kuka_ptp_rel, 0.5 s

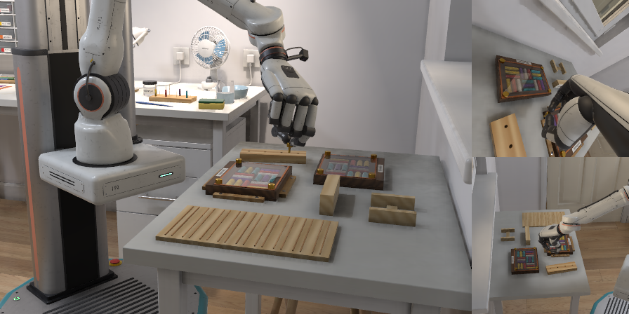R joints -30 3 117 -58 54 56, 558 170 61, -5 -13 -99, 96 -27 -1, 0, tips 24 49 154, 26 77 157, 9 63 94, -14 59 84, -30 57 76. Torso joints 313. Base. Camera 1339 -788 377, -68 68 -27, 71 71 1

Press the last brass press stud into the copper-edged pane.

PTP_REL {A1 4.44, A2 1.10, A3 1.24, A4 0.26, A5 -5.16, A6 0.02}
GRIP(0.2)
